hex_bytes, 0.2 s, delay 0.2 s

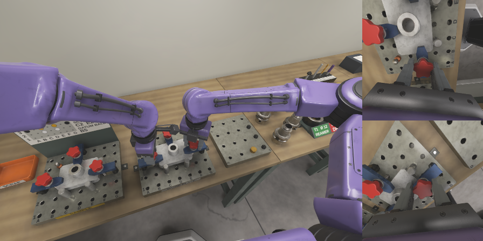R 47 510 324, -1 100 0, 95 1 -31, 43. L -105 511 275, 0 100 0, -1 0 -100, 40. Base. Camera 588, 0 76 65, 100 0 0

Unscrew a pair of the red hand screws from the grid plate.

8008008008037FF8B57168018008007FF7F38B8711800800800
